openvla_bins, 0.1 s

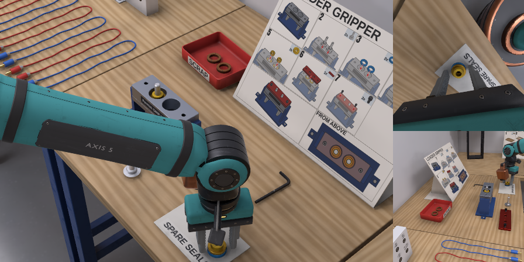R 38 203 1124, 0 72 70, -99 11 -11, 46. Camera 956, 0 -72 -70

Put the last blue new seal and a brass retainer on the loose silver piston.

128 130 130 128 128 128 106
